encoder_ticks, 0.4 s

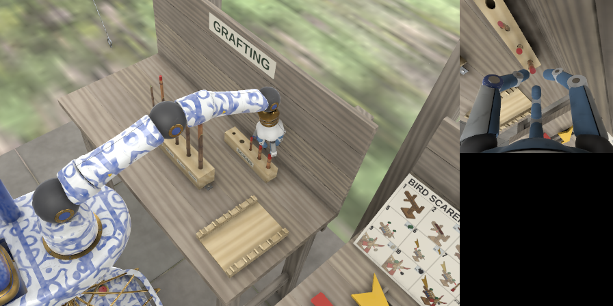R joints 2 63 -3 46 3 59 53, 742 -39 926, 19 -1 -98, 53 -84 11, 28, tips 0 -22 146, 19 11 147, -18 11 146. Torso joints 569. Base. Camera 37 -704 2067, 39 49 -78, 82 -58 4
2071,2769,2011,2576,2087,2719,2649,28,0,-22,146,19,11,147,-18,11,146,569,0,0,2048

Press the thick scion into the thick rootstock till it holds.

2073,2789,2012,2574,2088,2698,2645,28,0,-22,146,19,11,147,-18,11,146,569,0,0,2048
